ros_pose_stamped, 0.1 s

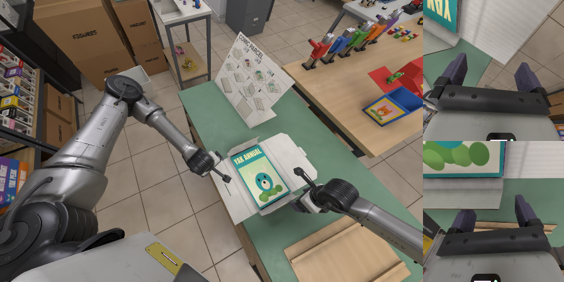R 426 -261 918, -2 1 -100, 92 -40 -2, 77. L 370 123 891, 29 -10 -95, -90 30 -31, 94. Base. Camera 213 32 1528, 37 22 -90, 52 -86 0
right_pose: {position: {x: 0.4262, y: -0.2606, z: 0.9182}, orientation: {x: -0.836, y: -0.548, z: 0.007, w: 0.009}}
right_gripper: {position: 0.0768}
left_pose: {position: {x: 0.3700, y: 0.1232, z: 0.8909}, orientation: {x: -0.579, y: 0.800, z: -0.126, w: 0.090}}
left_gripper: {position: 0.0940}
base: {forward: 0.0000, left: 0.0000, turn_left: 0.000}

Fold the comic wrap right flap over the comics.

right_pose: {position: {x: 0.4380, y: -0.2404, z: 0.9122}, orientation: {x: -0.835, y: -0.548, z: 0.028, w: 0.045}}
left_pose: {position: {x: 0.3701, y: 0.1232, z: 0.8909}, orientation: {x: -0.579, y: 0.800, z: -0.126, w: 0.090}}
base: {forward: -0.0001, left: 0.0002, turn_left: 0.000}
